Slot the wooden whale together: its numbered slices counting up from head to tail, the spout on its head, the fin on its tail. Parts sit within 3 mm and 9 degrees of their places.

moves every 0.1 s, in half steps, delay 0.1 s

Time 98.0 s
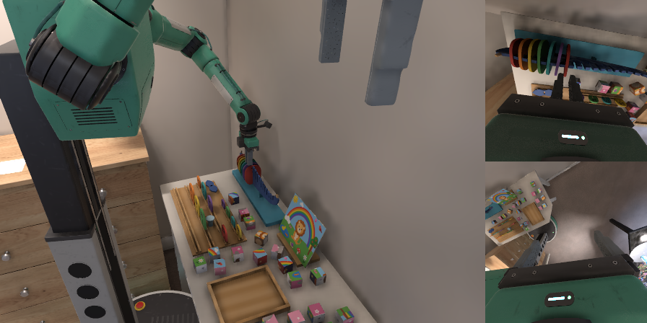C531 R524522331500600500511500401110e490461417 L504683558501600499531499405012e447573608

L449476484500536500500
L445486482500538500503
L442492482500538500500
L442494482500540500500
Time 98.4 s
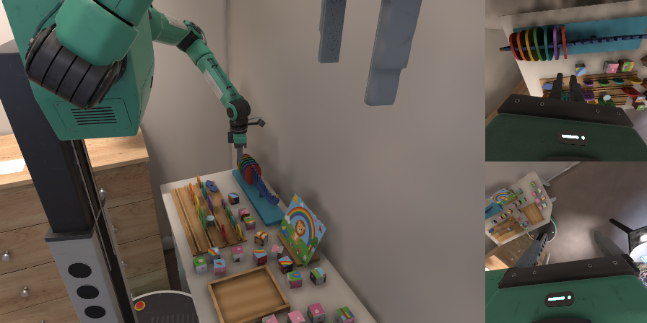C531 R524522331500600500511500401110e490461417 L492679555501600499502499400015e442567611

L440498481500540500500
L442500479500538500505
L440502481501538501500
L440502481500538500500
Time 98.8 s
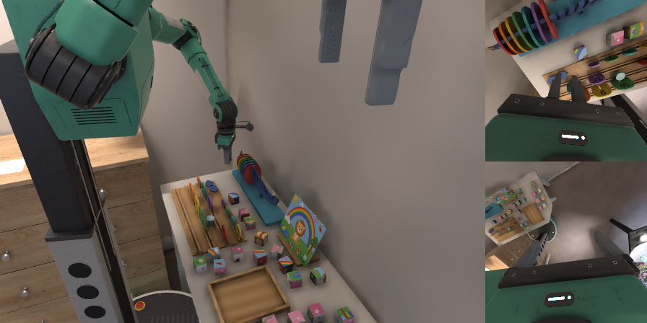C531 R524522331500600500511500401110e490461417 L481679552501600499477499403020e439567613

L440504481499538501500e494496503
L442506482499538501505
L445508482500538500500
L442510482500538500500
